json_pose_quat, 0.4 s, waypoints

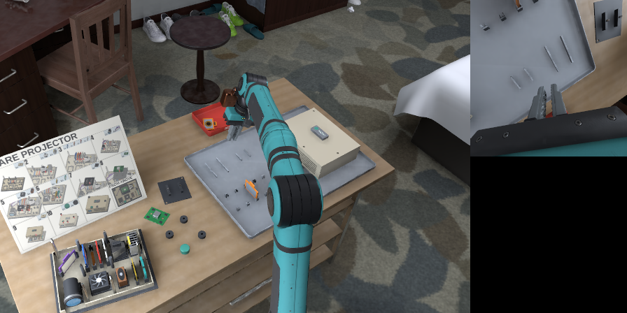R 602 -513 104, 17 22 -96, 58 76 27, 11. Camera -11 498 1216, 35 -60 -72, -83 -55 6
{"arm": {"position": [0.602, -0.513, 0.104], "rotation": [0.045, 0.317, 0.938, 0.130], "gripper": 0.011}}

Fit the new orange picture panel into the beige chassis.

{"arm": {"position": [0.455, -0.413, 0.100], "rotation": [0.004, 0.198, 0.980, 0.018]}}
